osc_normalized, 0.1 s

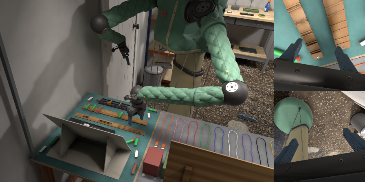R 226 -394 86, -29 0 -96, -19 -98 6, 110. L 552 290 61, 0 -1 -100, -100 -10 0, 80. Base. Camera 1153 1152 1004, -47 -68 -57, -84 53 6

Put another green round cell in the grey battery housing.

[0.000, 0.000, 0.000, 0.000, 0.000, 0.000, -1.00, 0.070, 0.125, -0.002, -0.005, 0.003, 0.211, -0.45, 0.000, 0.000, 0.000]
